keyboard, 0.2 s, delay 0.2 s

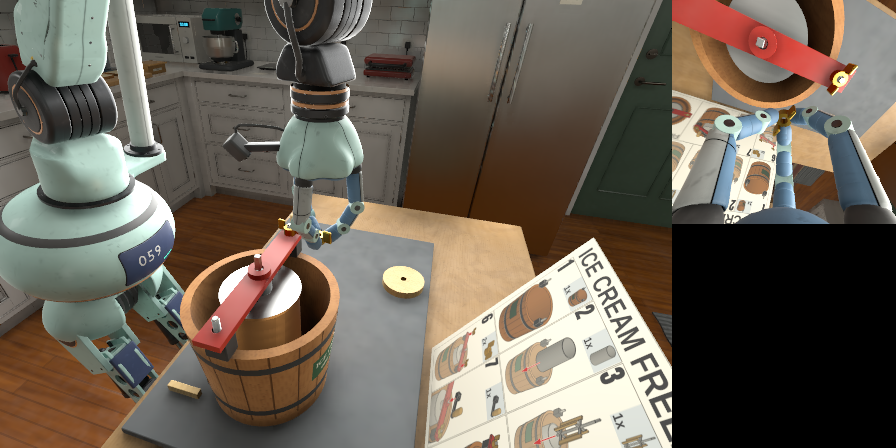R -13 246 375, 1 100 1, 42 -1 91, 12, tips 0 -15 146, 13 8 146, -10 6 145. Base. Camera 499, 1 53 85, 100 -2 0

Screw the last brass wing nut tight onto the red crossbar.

> a33 f2 s38 q16 x11
